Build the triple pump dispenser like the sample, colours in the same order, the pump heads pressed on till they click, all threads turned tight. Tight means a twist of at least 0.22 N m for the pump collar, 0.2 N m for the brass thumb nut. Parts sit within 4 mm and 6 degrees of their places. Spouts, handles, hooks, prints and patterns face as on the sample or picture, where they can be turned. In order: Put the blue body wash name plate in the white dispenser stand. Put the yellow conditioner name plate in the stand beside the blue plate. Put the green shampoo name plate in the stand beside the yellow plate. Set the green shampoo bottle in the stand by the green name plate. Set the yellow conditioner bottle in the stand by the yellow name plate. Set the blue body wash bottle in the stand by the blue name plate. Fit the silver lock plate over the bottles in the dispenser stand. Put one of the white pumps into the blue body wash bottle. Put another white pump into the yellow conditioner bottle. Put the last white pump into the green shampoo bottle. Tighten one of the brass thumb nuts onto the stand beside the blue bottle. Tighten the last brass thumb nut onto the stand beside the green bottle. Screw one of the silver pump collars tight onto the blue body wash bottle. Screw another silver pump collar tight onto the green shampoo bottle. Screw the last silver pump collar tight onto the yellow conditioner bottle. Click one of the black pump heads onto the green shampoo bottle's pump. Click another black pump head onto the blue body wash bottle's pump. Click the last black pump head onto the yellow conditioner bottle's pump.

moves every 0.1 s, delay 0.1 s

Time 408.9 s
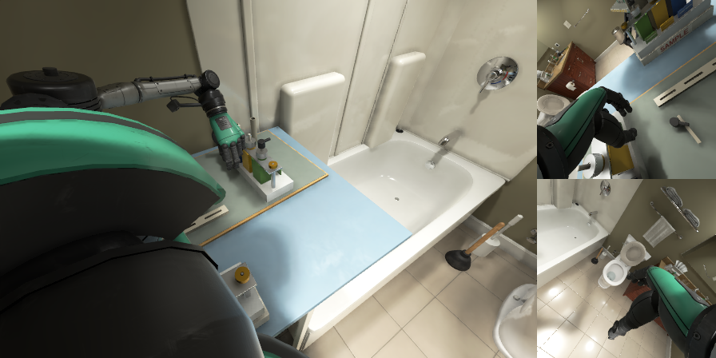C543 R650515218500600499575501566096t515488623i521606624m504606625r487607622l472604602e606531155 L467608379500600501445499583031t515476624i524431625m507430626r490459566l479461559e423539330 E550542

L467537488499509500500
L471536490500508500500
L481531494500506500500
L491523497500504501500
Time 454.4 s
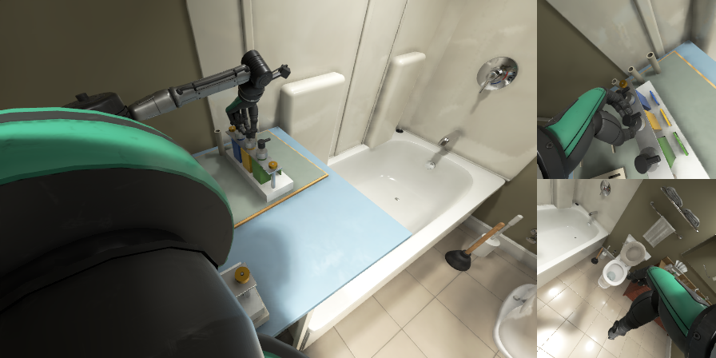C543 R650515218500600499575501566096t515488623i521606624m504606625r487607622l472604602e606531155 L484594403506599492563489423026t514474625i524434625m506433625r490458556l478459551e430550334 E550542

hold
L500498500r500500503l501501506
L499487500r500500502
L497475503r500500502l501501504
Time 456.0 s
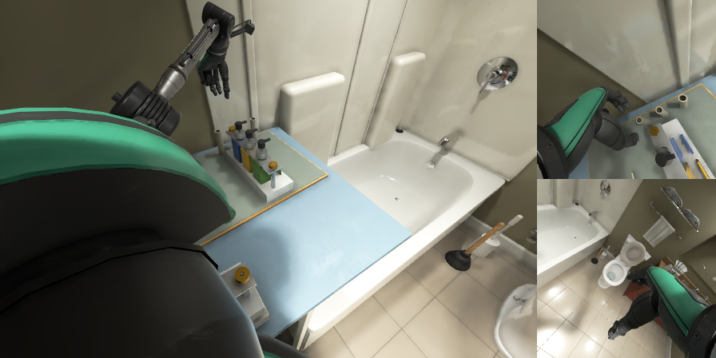C543 R650515218500600499575501566096t515488623i521606624m504606625r487607622l472604602e606531155 L460574433507599491563489423050t515485625i524421625m506420625r490460566l479461560e446550341 E550542

hold
hold
hold
hold
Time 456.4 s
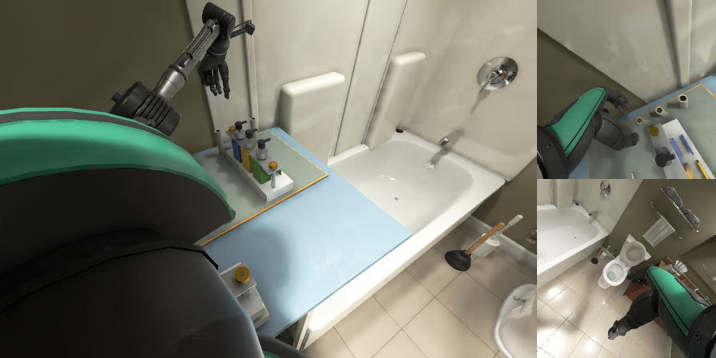C543 R650515218500600499575501566096t515488623i521606624m504606625r487607622l472604602e606531155 L460574433506599491563489423050t515485625i524421625m506420625r490460566l479461560e446550341 E550542

hold
hold
hold
hold
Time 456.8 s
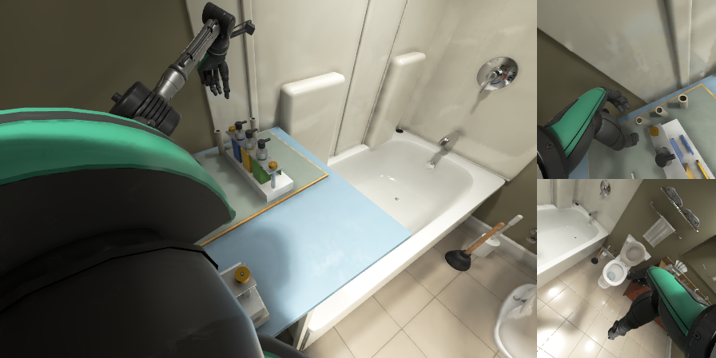C543 R650515218500600499575501566096t515488623i521606624m504606625r487607622l472604602e606531155 L460574433506599491563489423050t515485625i524421625m506420625r490460566l479461560e446550341 E550542

done
